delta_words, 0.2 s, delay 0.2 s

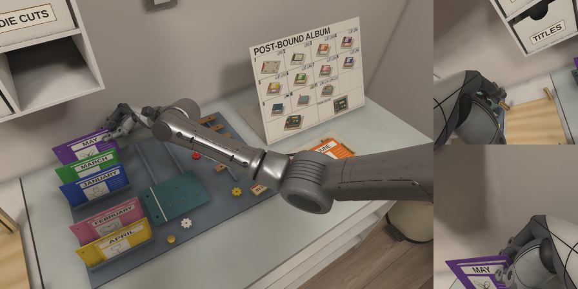R -301 577 560, -77 52 -37, -49 -10 87, 0, tips 17 41 134, 26 57 136, 5 57 134, -11 55 131. L -396 307 125, 0 100 0, 81 0 -59, 104, tips 9 10 133, 25 -112 135, 7 -113 135, -11 -113 131. Base. Camera 1473, 0 74 67, 100 0 0

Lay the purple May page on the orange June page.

R right 30 up 40 away 18 tipaway 0t506541477i493473486m501490495r500496498 L left 1 down 1 away 1 B500500500
